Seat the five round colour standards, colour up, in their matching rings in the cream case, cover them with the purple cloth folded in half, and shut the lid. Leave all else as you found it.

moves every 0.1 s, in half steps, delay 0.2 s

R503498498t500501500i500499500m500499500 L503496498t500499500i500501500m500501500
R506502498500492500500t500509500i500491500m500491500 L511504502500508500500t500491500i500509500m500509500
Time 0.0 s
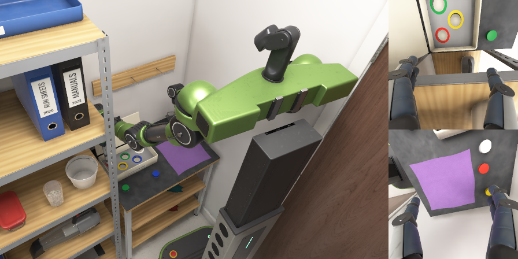C546 R527840574500600500451500587126t500425646i512574647m488574647e579757533 L431841520500600500549500413126t500575645i512426647m488426647e483757479

R510508501500482500500t500512500i500488500m500488500 L523514509500518500500t500488500i500512500m500512500
R517520504503464501500t500511499i500489499m500489499 L539530520500536500500t500489500i500511500m500511500
R524530508504448499500t500510499i500490499m500490499 L556544528500554500500t500489500i500511500m500511500
R530538509504434499500t500511500i500489500m500489500 L571554535498568501500t500489500i500511500m500511500
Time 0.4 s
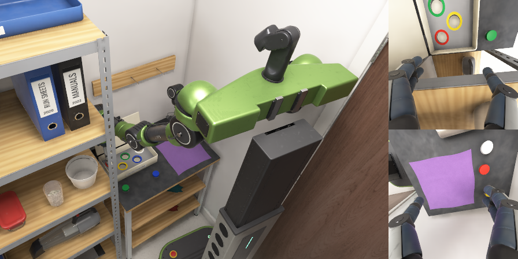C546 R528842574500600500443500582108t500437646i512562647m488562647e578756534 L434843521501600500541500409109t500564646i512438647m488438647e485758480

R533542510504426499500t500504501i500497501m500497501 L579558537498576501500t500489500i500511500m500511500
R534544509504422499500t500513501i500490501m500490501 L584554534498580501500t500489500i500511500m500511500
R536542508504420499500t500501500i500499500m500499500 L586546525500582500500t500489500i500511500m500511500
R535538506503420501500t500510500i500492500m500492500 L589536512500582500500t500498500i500502500m500502500
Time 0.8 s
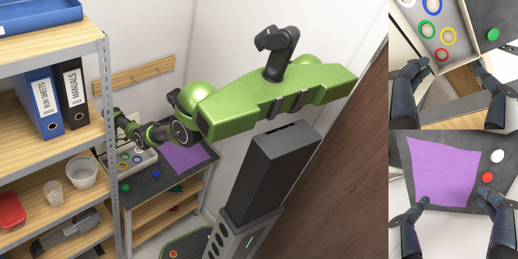C546 R532849577499600502416498554089t500447646i512553647m488553647e577756533 L445853528500600499500499400082t500550646i512451647m488451647e493761483

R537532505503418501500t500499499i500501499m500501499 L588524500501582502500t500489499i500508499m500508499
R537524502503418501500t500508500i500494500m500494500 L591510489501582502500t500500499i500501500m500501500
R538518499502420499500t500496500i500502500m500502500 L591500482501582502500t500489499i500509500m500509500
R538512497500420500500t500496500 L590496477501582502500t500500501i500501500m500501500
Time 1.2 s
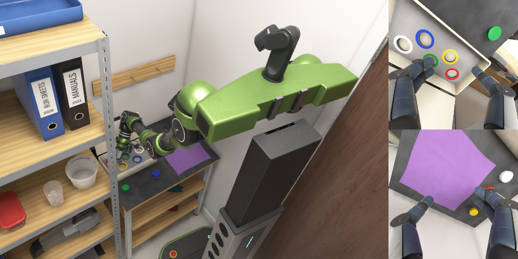C546 R538855578497600503400497509079t500453646i512548647m488548647e582763527 L460858529500600499454499411065t500541645i512459646m488459646e508771475

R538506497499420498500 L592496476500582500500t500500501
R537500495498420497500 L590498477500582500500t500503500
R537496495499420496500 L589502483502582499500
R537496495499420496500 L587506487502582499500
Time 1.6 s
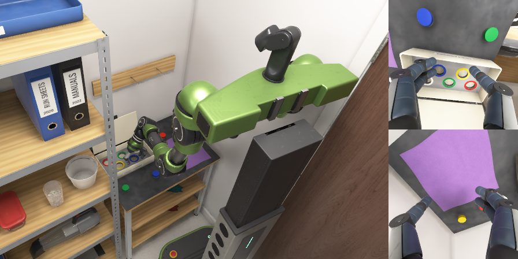C546 R544857578497600501407497463084t500449646i512550647m488550647e591771519 L475858526499600499418499442063t500541646i512460647m488460647e521779459

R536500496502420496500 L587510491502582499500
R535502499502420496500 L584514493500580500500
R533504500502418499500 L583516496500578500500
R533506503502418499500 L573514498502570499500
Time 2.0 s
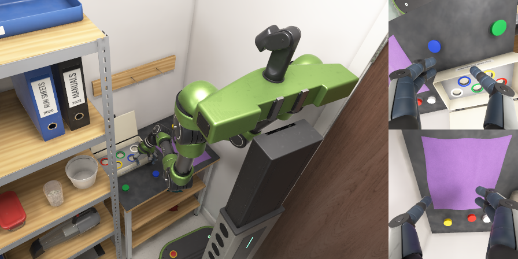C546 R549857577500600500434499425084t500449646i512550647m488550647e601777510 L489859524499600500401499487064t500541645i512460647m488460647e528782445

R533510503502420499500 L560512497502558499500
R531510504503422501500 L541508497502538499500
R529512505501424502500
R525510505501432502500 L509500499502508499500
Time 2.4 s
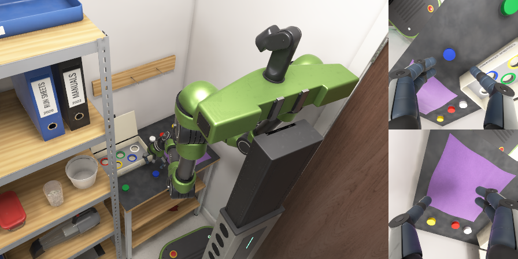C546 R555858578500600499475500403084t500449646i512550647m488550647e611780504 L500862524499600500402499522064t500541645i512460647m488460647e530783438

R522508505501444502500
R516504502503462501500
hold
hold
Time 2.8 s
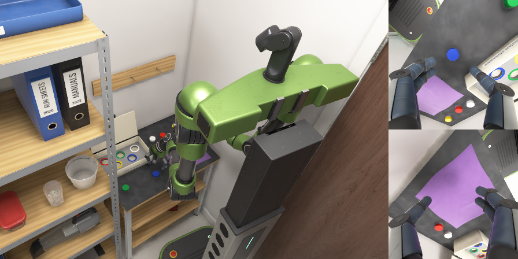C546 R558860579500600500509500400084t500449646i512550647m488550647e617782500 L501862524500600500403500525064t500541645i512460647m488460647e530783437

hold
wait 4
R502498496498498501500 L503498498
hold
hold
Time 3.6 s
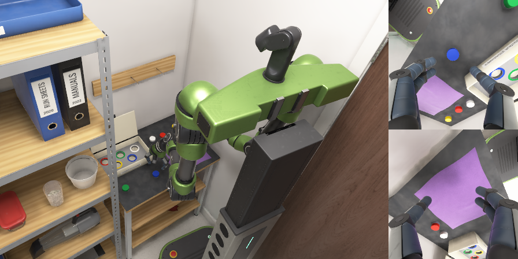C546 R559860579500600500512500401084t500449646i512550647m488550647e617782499 L501862524500600500403500525064t500541645i512460647m488460647e530783437

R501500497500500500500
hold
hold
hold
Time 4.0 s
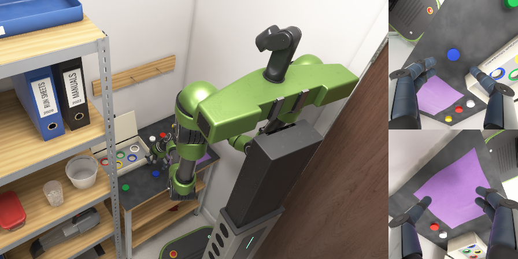C546 R559860578500600500513500401084t500449646i512550647m488550647e617782499 L501862524500600500403500525064t500541645i512460647m488460647e530783436

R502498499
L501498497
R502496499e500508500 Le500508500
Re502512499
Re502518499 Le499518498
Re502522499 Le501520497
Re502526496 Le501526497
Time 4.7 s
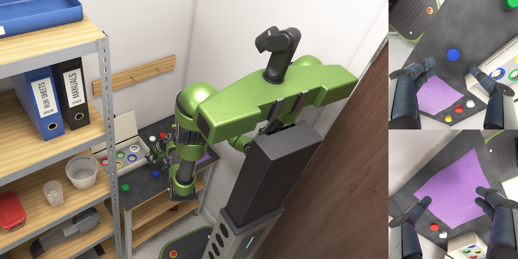C546 R559860578500600500513500401084t500449646i512550647m488550647e618783499 L501862524500600500403500525064t500541645i512460647m488460647e530784436

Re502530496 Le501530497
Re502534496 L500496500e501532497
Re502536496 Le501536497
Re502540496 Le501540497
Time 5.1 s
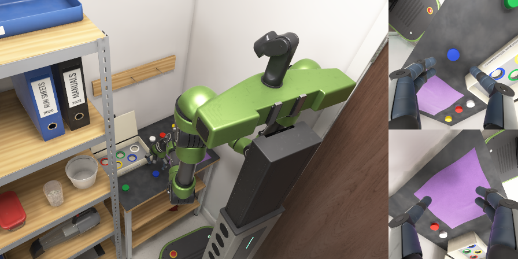C546 R559860578500600500513500401084t500449646i512550647m488550647e618788498 L501862524500600500403500525064t500541645i512460647m488460647e530789435

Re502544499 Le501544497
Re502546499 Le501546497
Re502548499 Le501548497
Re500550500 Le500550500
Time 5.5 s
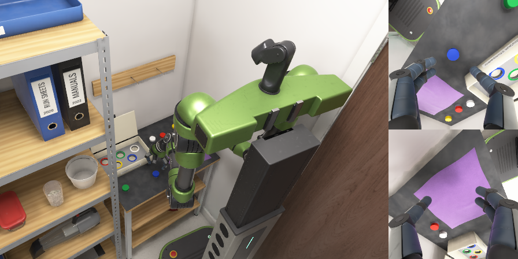C546 R559860578500600500513500401084t500449646i512550647m488550647e619795497 L501861524500600501403500525064t500541645i512460647m488460647e530796434

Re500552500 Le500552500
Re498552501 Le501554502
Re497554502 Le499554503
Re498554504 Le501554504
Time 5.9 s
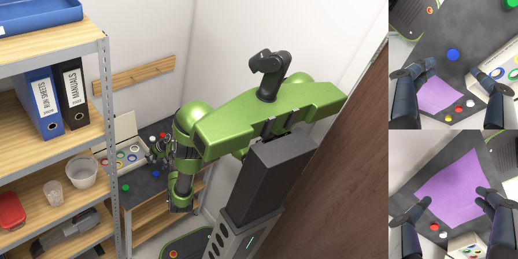C546 R559860578500600500513500401084t500449646i512550647m488550647e620804497 L501861524500600501403500525064t500541645i512460647m488460647e530804433

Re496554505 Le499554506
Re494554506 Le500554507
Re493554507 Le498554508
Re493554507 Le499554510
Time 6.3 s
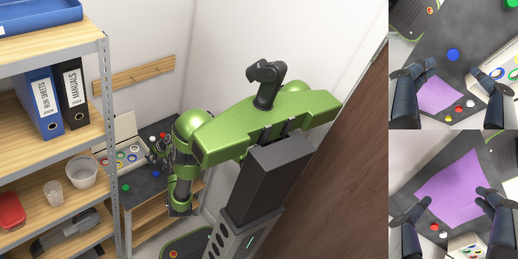C546 R559860578500600500513500401084t500449646i512550647m488550647e619813497 L501861524500600501403500525064t500541645i512460647m488460647e530813434

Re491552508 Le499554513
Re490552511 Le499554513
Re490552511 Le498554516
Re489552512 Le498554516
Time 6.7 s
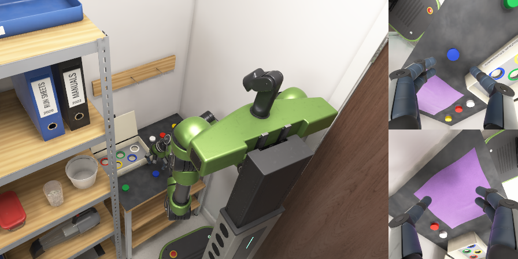C546 R559860578500600500513500401084t500449646i512550647m488550647e618822498 L501861524500600501403500525064t500541645i512460647m488460647e530822435

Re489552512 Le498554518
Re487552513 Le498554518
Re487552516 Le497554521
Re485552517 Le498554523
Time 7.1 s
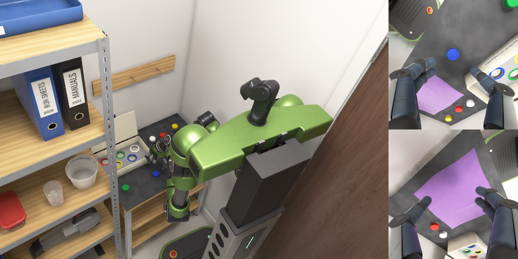C546 R559860578500600500513500401084t500449646i512550647m488550647e617830500 L501861524500600501403500525064t500541645i512460647m488460647e530832437

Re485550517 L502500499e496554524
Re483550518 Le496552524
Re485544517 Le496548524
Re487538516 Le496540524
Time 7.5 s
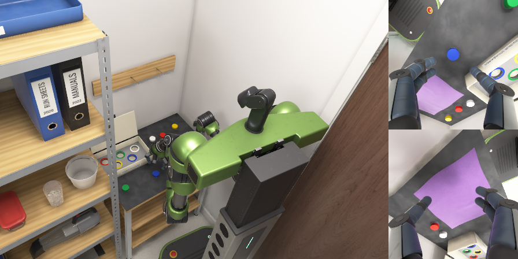C546 R559860578500600500513500401084t500449646i512550647m488550647e614839502 L501862524500600501403500525064t500541645i512460647m488460647e529841441

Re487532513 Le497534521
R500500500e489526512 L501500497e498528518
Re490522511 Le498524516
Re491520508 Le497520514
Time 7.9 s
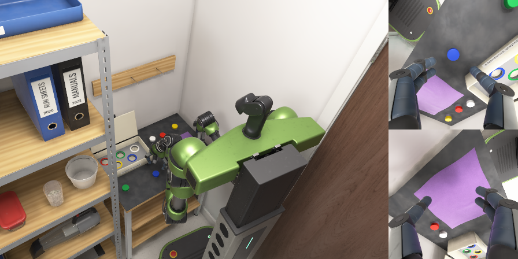C546 R559860578500600500513500401084t500449646i512550647m488550647e612845505 L501861524500600501403500525064t500541645i512460647m488460647e529847444

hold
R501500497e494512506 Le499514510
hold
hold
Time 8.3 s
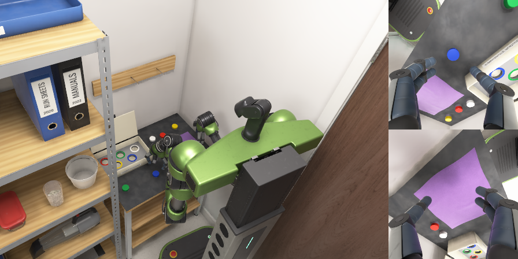C546 R559860578500600500513500401084t500449646i512550647m488550647e611848506 L501861524500600501403500525064t500541645i512460647m488460647e529850445

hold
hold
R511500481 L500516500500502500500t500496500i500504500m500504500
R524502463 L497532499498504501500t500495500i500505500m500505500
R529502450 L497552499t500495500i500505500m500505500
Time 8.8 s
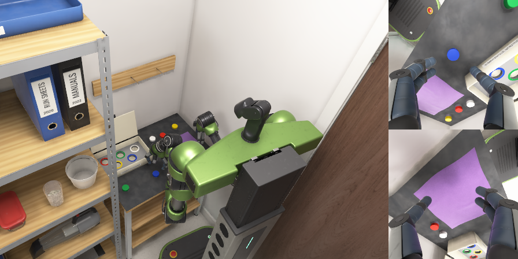C546 R559860578500600500513500401084t500449646i512550647m488550647e611848506 L501862524500600500403500525063t500540645i512460647m488460647e529851446

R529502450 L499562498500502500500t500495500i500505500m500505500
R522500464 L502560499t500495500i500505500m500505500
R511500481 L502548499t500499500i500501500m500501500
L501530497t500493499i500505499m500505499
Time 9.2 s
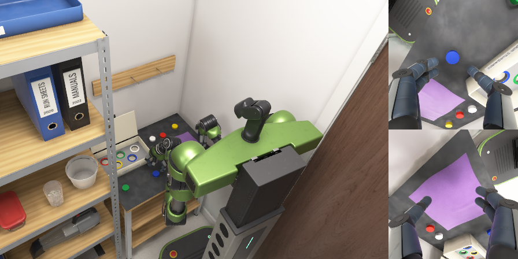C546 R563860571500600500513500401084t500449646i512550647m488550647e617850500 L501870524500600500404500527052t500535645i512466647m488466647e529851441

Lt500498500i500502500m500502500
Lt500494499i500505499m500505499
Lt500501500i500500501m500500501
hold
